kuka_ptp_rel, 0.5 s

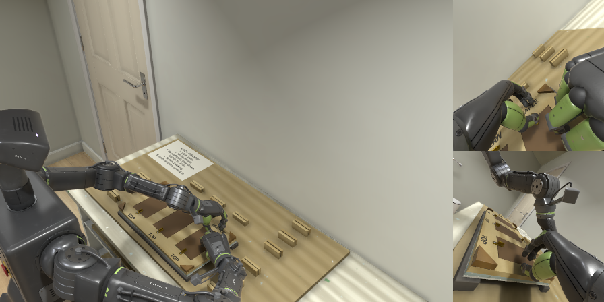R joints 74 59 -110 95 17 31 49, 472 -145 918, 23 58 -78, 29 72 62, 11, tips 15 34 124, 24 60 126, 6 60 125, -10 40 66, -21 39 59. L joints 64 4 -79 80 25 -72 66, 556 -96 916, 10 -4 -99, -97 20 -10, 22, tips 20 -29 125, 24 -66 125, 6 -66 126, -10 -40 66, -22 -39 60. Torso joints 467. Base. Camera -116 -915 1977, 55 62 -57, 74 -67 -2

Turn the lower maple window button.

R: PTP_REL {A1 0.00, A2 0.00, A3 0.01, A4 0.06, A5 0.00, A6 -0.06, A7 -0.01}
R: GRIP(19.2)
L: PTP_REL {A1 1.22, A2 -1.63, A3 0.83, A4 -1.01, A5 0.85, A6 -1.20, A7 -0.61}
L: GRIP(31.0)
L: SET_thumb({thumb_x -8.1, thumb_y 2.1, thumb_z -1.4})
